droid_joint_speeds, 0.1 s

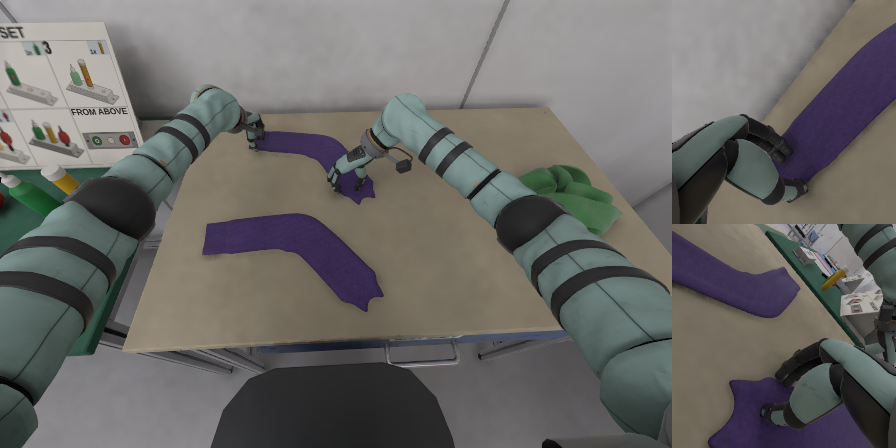R joints 64 27 -40 64 111 -90 -31, 565 -57 143, 0 0 -100, -2 100 0, 30, tips 12 18 104, 18 61 105, 3 60 105. L joints 74 24 -43 34 65 -54 25, 740 175 144, 7 -2 -100, -98 18 -7, 30, tips 13 -18 105, 18 -61 105, 4 -61 106. Torso joints 238. Base. Head -3 49. Camera 138 -4 630, 55 -3 -83, -5 -100 1

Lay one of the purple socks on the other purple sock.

[0.01, -0.01, 0.00, -0.02, 0.00, 0.00, -0.01, 0.74, 0.001, 0.025, -0.001, 0.000, -0.025, 0.000, 0.000, -0.025, 0.000, 0.01, -0.01, 0.00, -0.03, 0.01, 0.01, -0.02, 0.75, -0.002, -0.034, -0.001, 0.000, 0.021, 0.000, 0.000, 0.030, 0.000, -0.001, 0.000, 0.000, 0.00, 0.00, 0.00]
